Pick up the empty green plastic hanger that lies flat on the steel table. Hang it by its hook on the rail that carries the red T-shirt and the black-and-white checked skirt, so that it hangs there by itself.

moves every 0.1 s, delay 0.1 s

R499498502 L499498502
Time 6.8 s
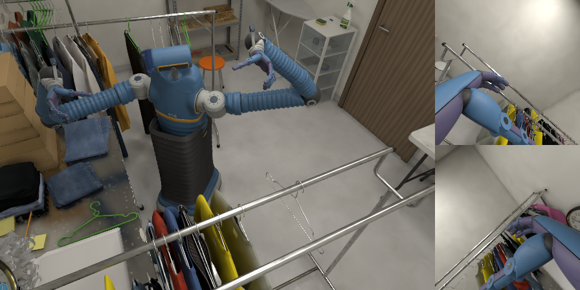C546 R368670464593512465465504407116t515473639i523611642m506611642r489611637e270762553 L531652488444511418417488555116t515527639i523389642m506389642r489389637e624730564

L497499500500501499500t500497501i500504500m500504500r500504500
L494501498500502498500t500494502i500507500m500507500r500507500
L488505493499504497500t500491502i500510500m500510500r500510500
L482508487499507496500t500490501i500510500m500510500r500510500
L475511481498510494500t500492503i500510500m500511500r500510500
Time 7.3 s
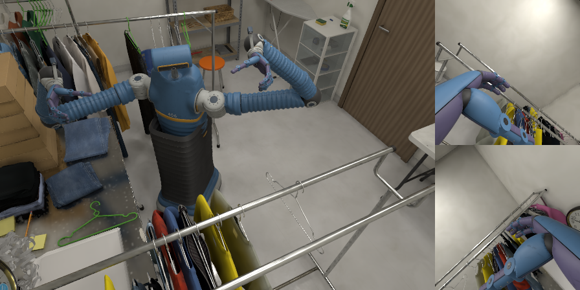C546 R368670464593512465464504407116t515473639i523611642m506611642r489611637e270762553 L526655485440513421420492560101t515517641i523400642m506400642r490399637e624731560

L469515476497512492500t500491501i500510500m500510500r500510500
L465519473497514491500t500489500i500511500m500510500r500511500
L464521472496515490500t500495500i500501500m500501500r500506500
L464523472495515490500t500498502i500505500m500503500r500506500e490527452
L464524472494515490500t500506497i500502500r500501500e492523465
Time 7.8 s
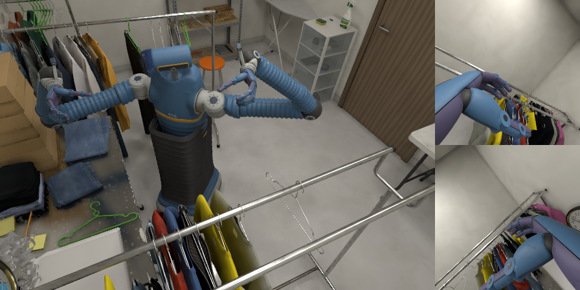C546 R368670464593512465465504407116t515473639i523611642m506611642r489611637e270761553 L508666470425521438438508578082t515508645i523411642m506410642r490413637e621740540

L463526473494515490500t500504499i500505500m500505500r500503500e497514484
L463526475494515491500t500499498m500504500r500501500e499507493
R499499503 L464528475493514492500t500494499i500502500e499505495
L464529474492513492500e498506491
L464531475492512493500
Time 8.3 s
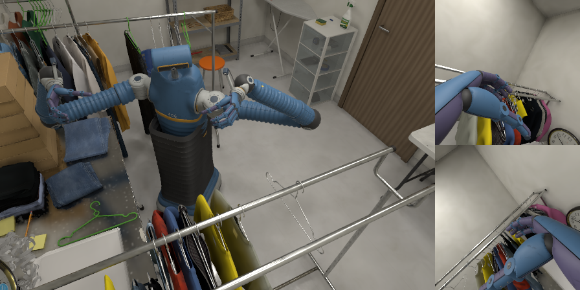C546 R368670464593512465464504407116t515473639i523611642m506611642r489611637e270761553 L490681457415528454461525588076t515507642i523416642m506416642r490415637e620745533

L464533476492511494500t500497500
L464533478492510494500t500496501
L464533480492510494500t500492502i500505500m500503500
L464534482492509495500t500483504i499511499m500506499
L464535484492508496500t500498500i500501500m500501500
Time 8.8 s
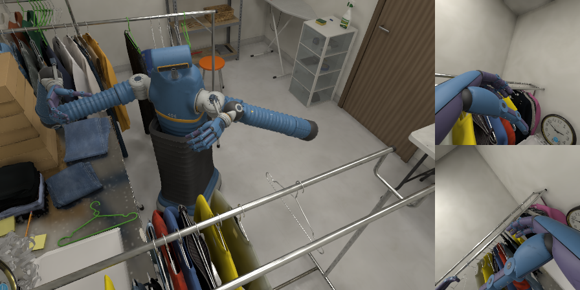C546 R368670464593512465465504407116t515473639i523611642m506611642r489611637e270762553 L471699445411533467483542589065t515499643i523419642m506418642r490415637e615752521

L463536486493506497500t500505498i500495500m500497500e482527468
L463537487493505497500
L463537489493504497500t500504499
L463538491494503497500
L463539494495502497500
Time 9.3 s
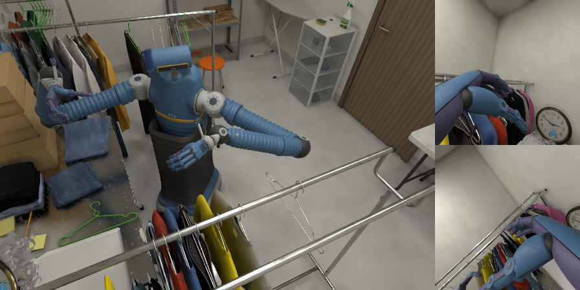C546 R368670464593512465465504407116t515473639i523611642m506611642r489611637e270761553 L449722437410535472495555584069t515500643i523417642m506416642r490415637e602771501

L464539496495500498500
L464539498496499498500
L464540501497498498500e467541477
L465540503498496497500
L466541506499495497500
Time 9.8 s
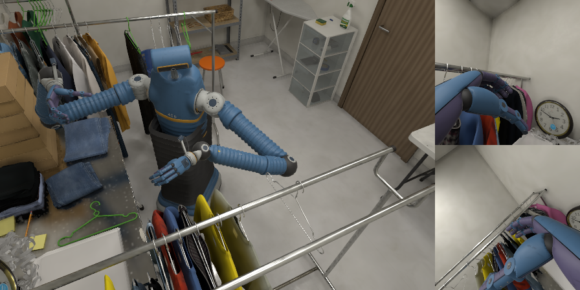C546 R368670464593512465465504407116t515473639i523611642m506611642r489611637e270761553 L433742435412537469496560580069t515501643i523417642m506416642r490415637e589788490

L466542508500494497500
L466542509501493497500e458543486
L467542511502491496500e455540487
L469542513504490495500e453539488
L470542515506489495500e450539489
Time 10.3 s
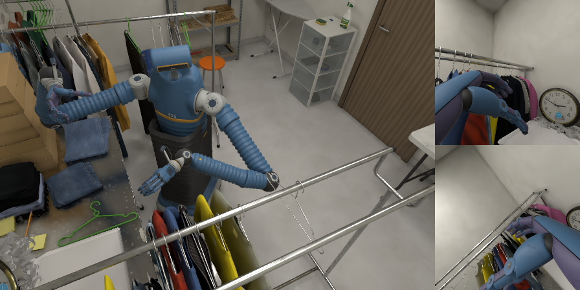C546 R368670464593512465465504407116t515473639i523611642m506611642r489611637e270761553 L415766438420542458489559580069t515501643i523417642m506416642r490415637e569810482

L470542515507489494500e447537491
L472541514509488494500e445534493
L474541514510487493500e444531495
L475540513511488493500e445527497
L476538511513488493500e447523498
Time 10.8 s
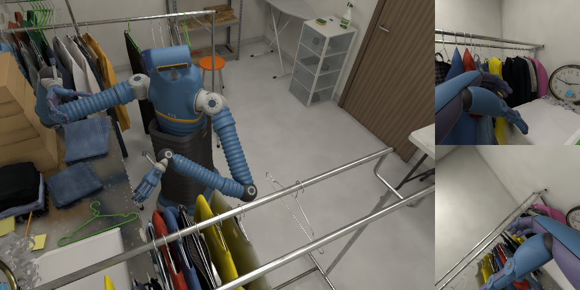C546 R367670464593512465465504407116t515473639i523611642m506611642r489611637e270761553 L401790445435557450477548585069t515501643i523417642m506416642r490415637e541829478

L479537508514488493500e450520500
L480535506514489493500e453518502
L482534504515490493500e457516504
L483532502515490494500e459514505
L483531499514491495500e464513506
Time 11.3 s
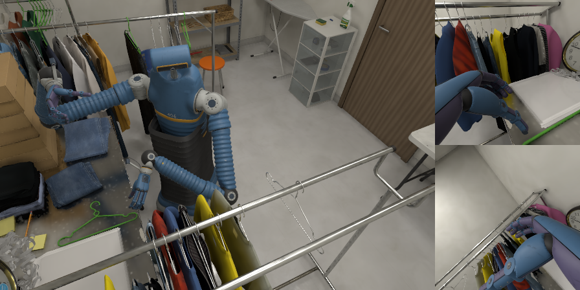C546 R367670464593512465465504407116t515473639i523611642m506611642r489611637e270761553 L390812448453578458462526589069t515501643i523417642m506416642r490415637e511841479

L484532496514493495500e470513507
L485531493512494496500e476511508
L486530492509495497500e482510508
L488526493505497499500e489508508
L491522494503499499500e494507507
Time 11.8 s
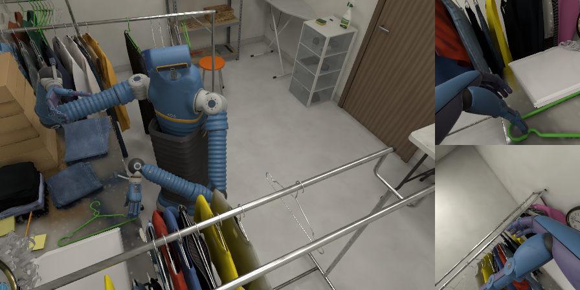C546 R367670464593512465465504407116t515473639i523611642m506611642r489611637e270761553 L382829446462587469455512588069t515501643i523417642m506416642r490415637e500845482

L494516495e497505505
L496510496e499503503
L498505498e500502501
hold
hold
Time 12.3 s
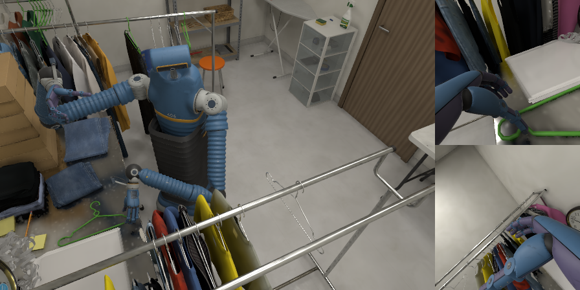C546 R367670464593512465465504407116t515473639i523611642m506611642r489611637e270761553 L379836443463588470455511588069t515501643i523417642m506416642r490415637e499848484

hold
hold
hold
hold
L502497501
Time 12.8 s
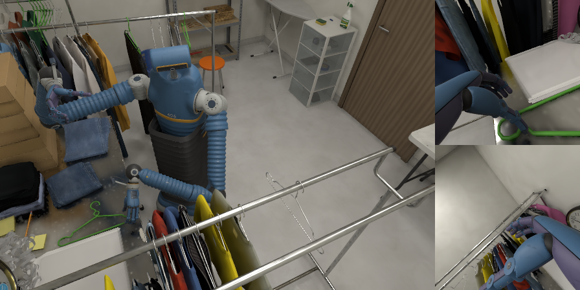C546 R367670464593512465465504407116t515473639i523611642m506611642r489611637e270761553 L379836443463588470455511588069t515501643i523417642m506416642r490415637e499848484

hold
L502497500
hold
hold
hold
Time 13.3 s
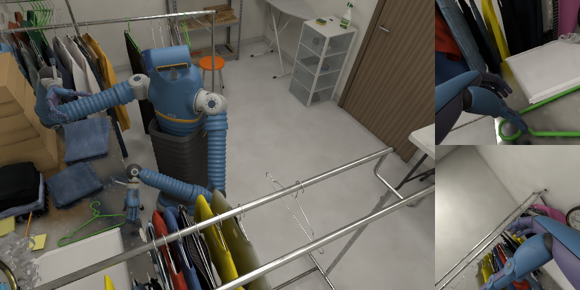C546 R367670464593512465465504407116t515473639i523611642m506611642r489611637e270761553 L380835443463588470455511588069t515501643i523417642m506416642r490415637e499848484

L500501502t500497500i500503500m500503500r500503500
L500505503t500493501i500507500m500507500r500507500
L499511505t500490501i500510500m500510500r500510500
L499515506t500495500i500510500m500510500r500511500
L500515505t500495500i500505500m500505500r500505500
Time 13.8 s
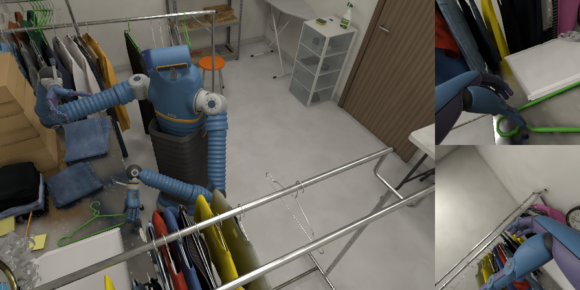C546 R367670464593512465465504407116t515473639i523611642m506611642r489611637e270761553 L379839445463588470455511588051t515492644i523426642m506425642r490424638e499849485

L500512503i501500500m500499500r500503500e504504505
L500508501t499494501i500502500m500501500e503502503
L501505501t499500500i500501500e502502502
L502502501500499501500t500498500m500501500e501502501
Lt500502499m500501500e501501501
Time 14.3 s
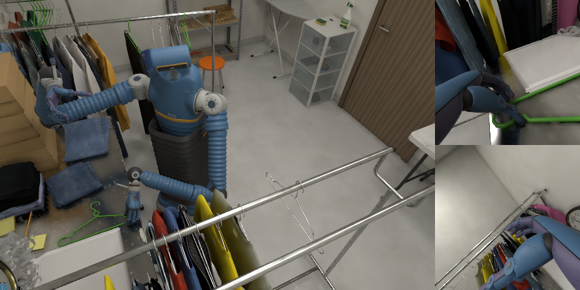C546 R367670464593512465465504407116t515473639i523611642m506611642r489611637e270761553 L379845446462588470454511588042t515486644i523430642m506429642r490429637e501851487

L505500502500500500500t500501500
L510500504r499501500
L518499508
L525499511
L531499513
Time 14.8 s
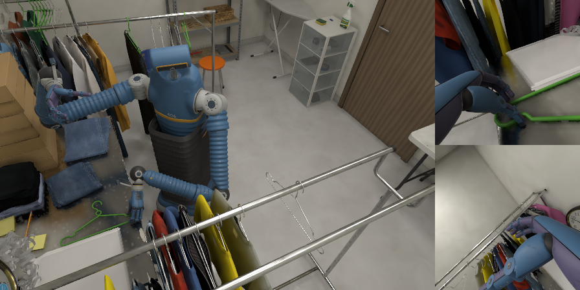C546 R367670464593512465465504407116t515473639i523611642m506611642r489611637e270761553 L384845448463588469454511588043t515487644i523430642m506430642r490430637e504852488

L535500515e533502507
L537500516e536501507
L537498516e535501509
L533499514e531501509
L528498512e527499508
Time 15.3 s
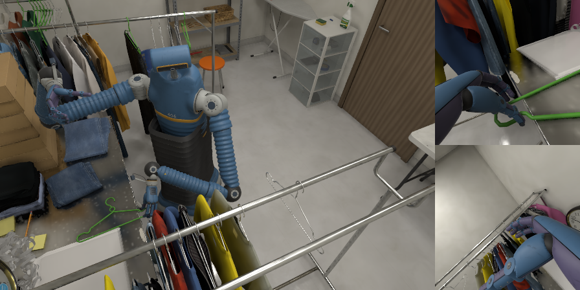C546 R367670464593512465465504407116t515473639i523611642m506611642r489611637e270761553 L402845456462587470454511588043t515488644i523430642m506430642r489429637e521853493

L520499509e519499506
L513498506
L507499503
hold
hold
